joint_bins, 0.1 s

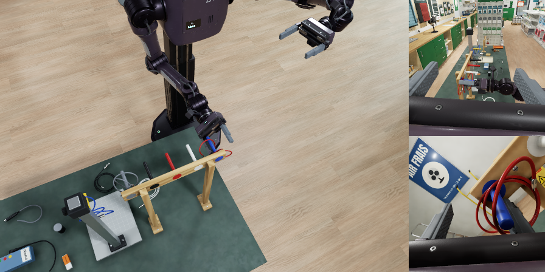R joints -5 -8 -12 111 12 -16 -147, 622 -140 1205, 100 0 0, 0 -70 -71, 70. L joints 53 67 -24 103 -48 50 -112, 502 167 1473, 14 -99 -7, -98 -13 -12, 110. Torso joints 915. Base. Camera 1031 -470 2174, -42 26 -87, 44 89 5

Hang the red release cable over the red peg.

130 128 128 126 128 128 128 162 128 128 128 128 128 128 128 255 128 128 128 128
